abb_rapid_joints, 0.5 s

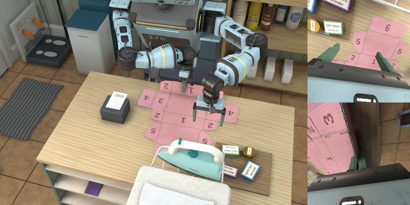R joints 111 -16 -97 103 -119 99 30, 325 149 32, 35 -1 -94, -93 2 -35, 3. L joints 139 46 -107 85 -83 80 -144, 614 316 152, 15 0 -99, 0 -100 0, 110. Torso joints 334. Base. Camera 1644 391 1363, -65 -20 -73, -26 96 -4
T_ROB_R: MoveAbsJ [110.6,-16.3,-97.4,103.1,-119.5,99.2,30.0], vmax, fine, tool0;
T_ROB_R: g_MoveTo 2.5;
T_ROB_L: MoveAbsJ [138.8,46.5,-106.8,84.6,-83.1,79.8,-143.6], vmax, fine, tool0;
T_ROB_L: g_MoveTo 109.7;
Set_torso [333.8];
Set_base [0.0,0.0,0.0];

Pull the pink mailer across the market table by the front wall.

T_ROB_R: MoveAbsJ [107.3,-16.2,-94.5,103.6,-121.9,103.4,28.3], vmax, fine, tool0;
T_ROB_R: g_MoveTo 35.5;
T_ROB_L: MoveAbsJ [138.7,46.5,-106.9,84.6,-83.1,79.7,-143.5], vmax, fine, tool0;
T_ROB_L: g_MoveTo 99.7;
Set_torso [334.7];
Set_base [0.0,-0.1,0.0];
